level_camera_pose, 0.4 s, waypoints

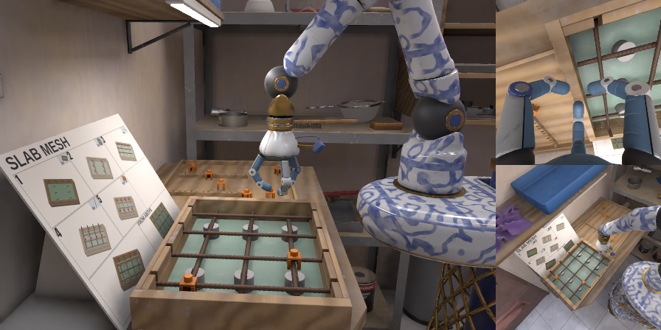R 74 301 867, 0 100 -1, -75 -1 -67, 30, tips 0 -23 133, 20 12 132, -19 11 132. Base. Camera 390, 0 26 97, 100 -1 0
R518575467500600499425499433030t500500500i500500500m500500500 B500500500

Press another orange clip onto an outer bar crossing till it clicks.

R517579507499600500416500446031t500499500i501500500
